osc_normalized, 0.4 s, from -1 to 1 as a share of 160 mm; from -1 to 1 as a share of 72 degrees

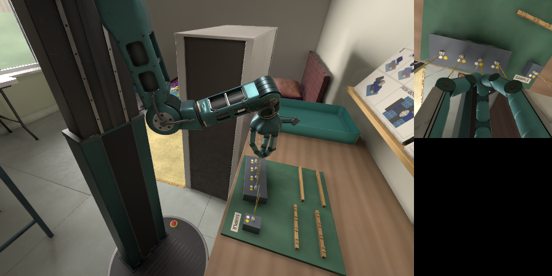R 342 266 166, 7 -3 -100, 10 -99 4, 0, tips 0 -10 153, 4 2 152, -3 2 152. Base. Camera 485 -271 572, -47 68 -55, 82 58 2

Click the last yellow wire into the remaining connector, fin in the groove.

[0.001, 0.000, -0.015, 0.000, 0.000, 0.000, 1.00, 0.000, 0.000, 0.000, 0.000, 0.000, 0.000, 0.000, 0.000, 0.000, 0.000, 0.000, 0.000]
